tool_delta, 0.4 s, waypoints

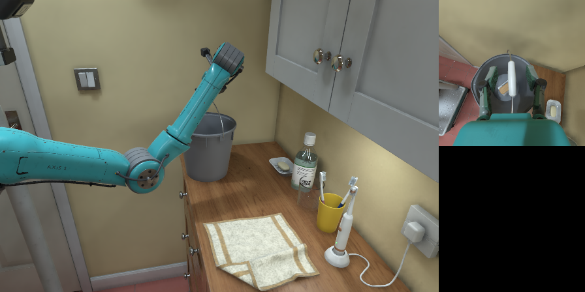R -43 308 1019, -31 64 71, 85 -15 51, 56. Camera 1493, 1 45 89, 100 -2 0

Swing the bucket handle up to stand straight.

R521520468485487482504
